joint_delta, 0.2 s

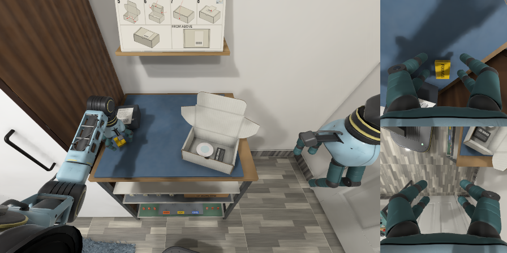R joints 80 62 -58 129 98 -108 51, 369 -211 319, 7 2 -100, 96 28 7, 59, tips 18 -37 131, 19 38 131, -19 38 131, -19 -37 131. L joints 19 28 6 84 23 -105 -45, 476 431 62, 3 4 -100, -81 59 0, 58, tips 19 37 131, 19 -37 131, -19 -37 131, -19 37 131. Torso joints 750. Base. Head 14 48. Camera 130 19 648, 65 16 -74, 24 -97 0

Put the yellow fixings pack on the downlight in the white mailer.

Rt500500500i500500500m500501500r500500500 L512501493443495545485491t500497499i500504499m500504499r500497499 B500500500
